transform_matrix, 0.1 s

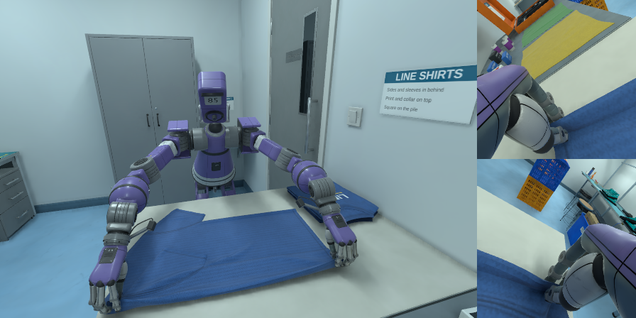R 800 -338 828, 20 -3 -98, 97 -16 21, 1, tips 15 38 125, 23 53 126, 2 55 126, -13 53 123. L 794 281 829, 13 1 -99, -99 -6 -13, 1, tips 16 -38 124, 22 -53 126, 4 -55 126, -13 -53 123. Base. Camera 1284 -113 1334, -94 19 -30, 20 98 -2
right matrix: 0.162 0.966 0.203 0.800 0.987 -0.158 -0.033 -0.338 0.000 0.206 -0.979 0.828; gripper: 0.001; thumb: 0.015 0.038 0.125; index: 0.023 0.053 0.126; middle: 0.002 0.055 0.126; ring: -0.013 0.053 0.123
left matrix: 0.066 -0.990 0.126 0.794 -0.998 -0.065 0.012 0.281 -0.004 -0.126 -0.992 0.829; gripper: 0.001; thumb: 0.016 -0.038 0.124; index: 0.022 -0.053 0.126; middle: 0.004 -0.055 0.126; ring: -0.013 -0.053 0.123
base: 0.000 0.000 0.000

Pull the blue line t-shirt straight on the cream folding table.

right matrix: 0.162 0.966 0.203 0.800 0.987 -0.159 -0.033 -0.338 0.000 0.206 -0.979 0.828; gripper: 0.038; thumb: 0.015 0.016 0.125; index: 0.021 0.074 0.126; middle: 0.003 0.071 0.125; ring: -0.013 0.071 0.122
left matrix: 0.066 -0.990 0.126 0.795 -0.998 -0.065 0.011 0.281 -0.003 -0.127 -0.992 0.829; gripper: 0.038; thumb: 0.015 -0.016 0.124; index: 0.021 -0.074 0.125; middle: 0.004 -0.071 0.125; ring: -0.014 -0.073 0.122
